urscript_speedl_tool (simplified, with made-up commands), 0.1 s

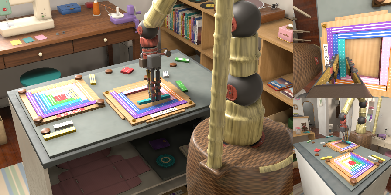R 2 854 1506, 5 97 -22, -47 21 86, 24. Base. Camera 920, -2 50 87, 100 3 0

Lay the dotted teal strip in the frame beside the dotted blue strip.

speedl(in_tool([-0.004, 0.005, 0.018, 0.09, 0.01, 0.00]), a=5)
rq_move(220)
set_base([0.000, 0.000, 0.00])
